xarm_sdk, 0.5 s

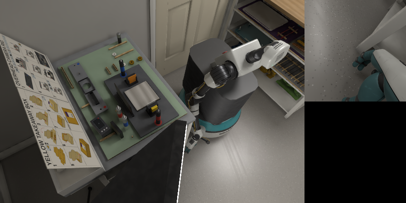R 254 -340 63, -1 7 -100, 25 -96 -7, 70, tips 15 4 124, 24 89 125, 6 89 125, -10 40 66, -21 39 60. Base. Camera 722 -935 1948, -47 24 -85, 46 89 -1
arm.set_servo_cartesian([254.3, -339.6, 63.1, -175.9, -0.3, 14.6])
arm.set_gripper_position(618)
arm.move_thumb(14.8, 4.2, 124.4)
arm.move_index(23.8, 88.9, 125.3)
arm.move_middle(6.4, 89.0, 125.2)
arm.move_ring(-9.8, 40.2, 65.9)
arm.move_little(-21.3, 39.0, 60.0)
base.move(0.0, 0.0, 0.0)

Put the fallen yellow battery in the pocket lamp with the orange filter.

arm.set_servo_cartesian([254.4, -339.5, 63.1, -175.9, -0.4, 14.6])
arm.set_gripper_position(619)
arm.move_thumb(14.9, 4.0, 124.4)
arm.move_index(23.8, 88.9, 125.2)
arm.move_middle(6.4, 89.2, 125.2)
arm.move_ring(-9.8, 40.2, 65.7)
arm.move_little(-21.3, 39.0, 60.3)
base.move(-37.2, 22.7, -15.7)
